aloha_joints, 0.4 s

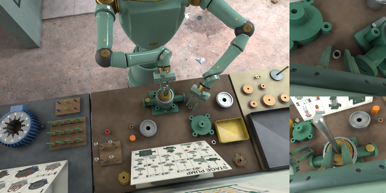R joints 96 12 -101 108 72 -108 -42, 532 4 141, 72 -2 -70, -2 -100 0, 19. L joints 87 46 -108 94 70 -23 -155, 592 159 23, 49 -50 -71, -71 -71 0, 33. Torso joints 286. Base. Camera 896 -145 1078, -36 3 -93, 14 99 -2
[1.516, 0.799, -1.888, 1.635, 1.218, -0.405, -2.713, 0.30, 1.671, 0.206, -1.761, 1.885, 1.264, -1.890, -0.740, 0.17, 0.286, 0.000, 0.000, 0.000]

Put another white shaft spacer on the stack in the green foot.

[1.502, 0.793, -1.886, 1.624, 1.204, -0.397, -2.710, 0.30, 1.660, 0.204, -1.768, 1.880, 1.248, -1.882, -0.740, 0.00, 0.287, 0.000, 0.000, 0.000]
